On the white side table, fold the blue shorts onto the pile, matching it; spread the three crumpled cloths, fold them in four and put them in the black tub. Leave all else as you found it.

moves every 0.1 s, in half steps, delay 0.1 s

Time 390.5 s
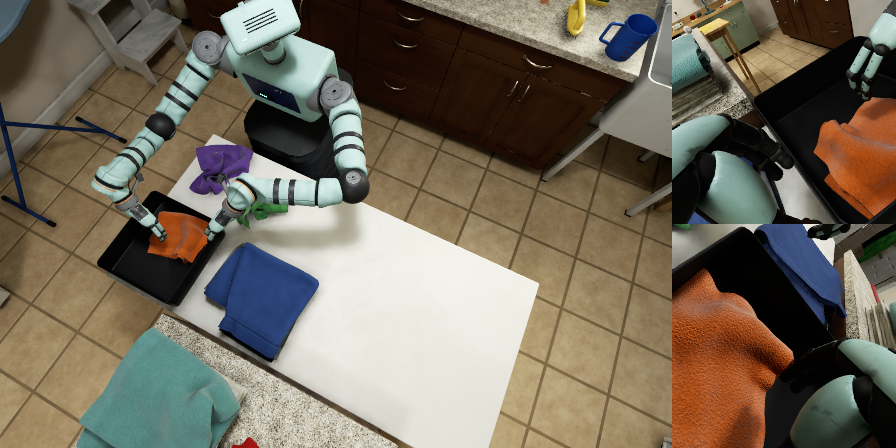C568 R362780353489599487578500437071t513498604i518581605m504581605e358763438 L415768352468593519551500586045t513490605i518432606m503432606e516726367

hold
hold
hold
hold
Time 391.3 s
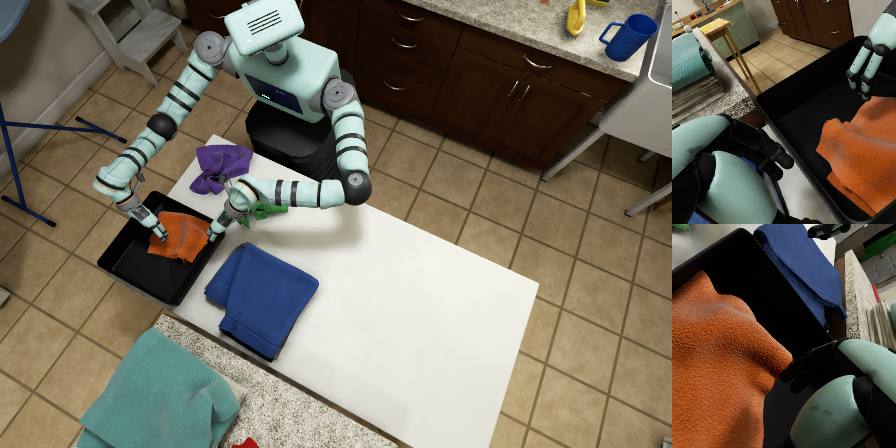C568 R361780353489599487577500436070t513498604i518581605m504581605e358763439 L414768352468593519551500586045t513490605i518432606m503432606e514726367

R497494502502528489500t500512500i500487500m500488500 L474496494490498490500t500488500i500512500m500513500
R498494501503530490500t500512500i500487500m500488500 L474496494489496491500t500489500i500512500m500512500
R497494500501530492500t500511500i500488500m500488500 L474498494489496491500t500496500i500506500
R497494500501528492500t500511500i500488500m500488500 L474500494489498491500t500496500i500504500
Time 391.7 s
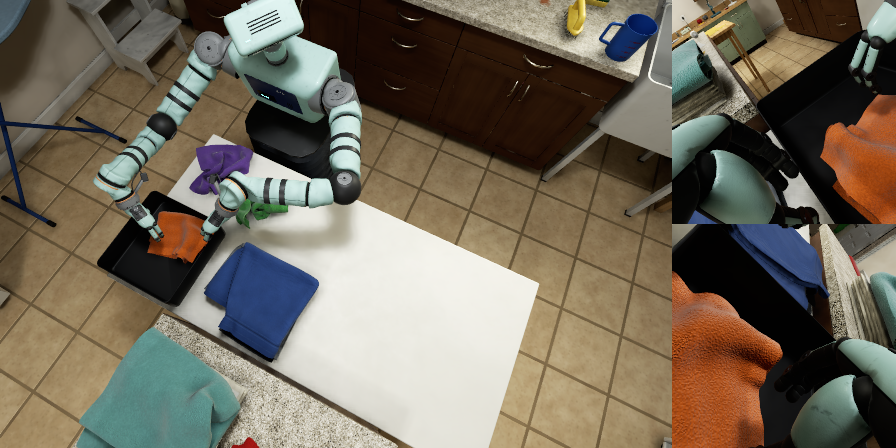C568 R361780353494599491561496421043t513511605i518565605m504567605e357765441 L408768350475596511549503587020t513478605i518445606m503446606e505725367

R497494500501528492500t500510500i500489500m500488500 L474500492489496491500t500500499i500502499m500501499
R494496499501530492500t500510500i500495500m500495500 L473500490487496489500t500492498i500507498m500503498
R493496497501530492500t500506500i500495500m500495500 L472502488487498489500t500497500i500501500m500500499
R493496497502528489500t500504500m500497500 L472502488489498491500m500499500
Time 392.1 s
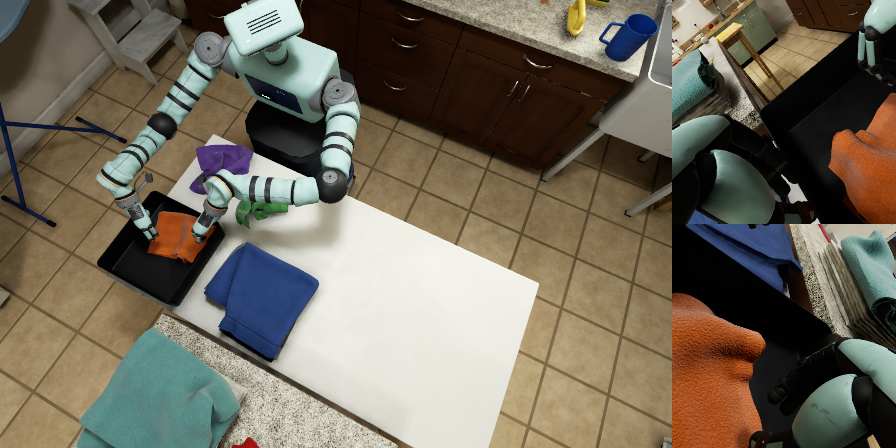C568 R359779353499600493541494409020t513522605i518554605m504555605e356766442 L402769348482598502548507588011t513474604i518450605m503449605e496724368

R496496498502528489500t500500499i500499500m500499500 L473504487489496491500
R496496498501528492500t501510497i499493498m500496499 L474504484489496491500
R493500497499528491500t500502500i499500500m500499500 L471510484491496494500
R491504494496528491500t501508498i500495498m500497499 L469518481495496496500
